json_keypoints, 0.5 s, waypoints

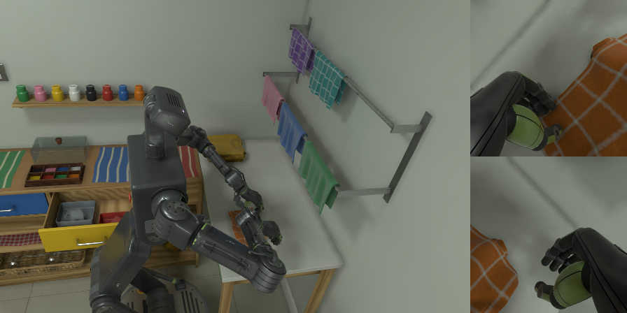R 447 -100 258, 11 1 -99, 99 12 11, 24, tips 15 27 124, 21 67 125, 4 66 125, -13 67 122, -28 69 110. L 465 118 184, 2 -1 -100, -96 29 -2, 22, tips 15 -29 124, 21 -65 125, 4 -66 126, -13 -66 122, -27 -68 109. Base. Camera -48 -923 1383, 28 75 -60, 95 -28 10
{"right": {"points": [433.6, -100.9, 376.8, 425.2, -102.3, 255.1, 468.9, -97.1, 260.1], "thumb": [15.2, 27.1, 124.0], "index": [21.2, 66.6, 125.2], "middle": [3.7, 66.2, 125.1], "ring": [-12.6, 67.4, 121.9], "little": [-27.9, 68.9, 109.5]}, "left": {"points": [463.1, 118.6, 304.5, 445.1, 124.1, 184.1, 485.3, 111.8, 184.9], "thumb": [15.5, -28.6, 124.4], "index": [21.1, -65.2, 125.3], "middle": [4.2, -66.0, 125.7], "ring": [-12.5, -66.3, 121.6], "little": [-27.3, -68.2, 109.2]}, "base": [0.0, 0.0, 0.000]}

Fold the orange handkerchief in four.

{"right": {"points": [432.7, -99.9, 377.0, 425.1, -101.7, 255.2, 469.0, -95.8, 260.5], "thumb": [15.3, 26.9, 124.0], "index": [21.1, 67.0, 125.2], "middle": [4.1, 67.1, 125.1], "ring": [-12.6, 67.3, 122.0], "little": [-27.8, 69.4, 109.5]}, "left": {"points": [462.9, 118.7, 302.4, 449.5, 122.8, 182.2, 480.6, 113.2, 182.8], "thumb": [15.4, -32.6, 124.3], "index": [21.1, -60.1, 125.3], "middle": [4.2, -59.8, 125.6], "ring": [-12.5, -61.3, 121.6], "little": [-27.3, -63.2, 109.2]}}
